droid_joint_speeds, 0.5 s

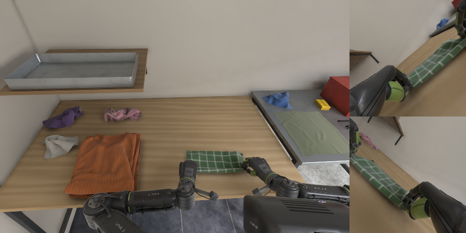R joints 75 63 -88 143 12 -68 82, 444 -152 26, 48 11 -87, 85 19 49, 0, tips 17 46 122, 22 59 126, 4 54 124, -13 54 122, -28 56 109. L joints 70 51 -84 142 9 -80 81, 446 103 22, 49 -11 -86, -84 19 -50, 0, tips 13 -54 118, 21 -51 124, 3 -57 126, -12 -53 122, -28 -55 110. Torso joints 237. Base. Camera -47 225 777, 76 -6 -65, -6 -100 1

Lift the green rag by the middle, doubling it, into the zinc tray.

[0.06, 0.00, 0.03, 0.02, 0.15, -0.04, -0.05, 0.76, -0.001, -0.025, 0.003, 0.000, 0.021, 0.002, 0.001, 0.019, 0.000, 0.000, 0.019, 0.000, 0.001, 0.020, 0.000, 0.05, 0.00, 0.04, 0.03, 0.15, -0.04, -0.02, 0.75, -0.001, 0.027, 0.002, 0.001, -0.022, 0.001, 0.000, -0.017, 0.001, 0.000, -0.020, 0.000, 0.000, -0.023, 0.000, 0.000, 0.000, 0.000, 0.000]
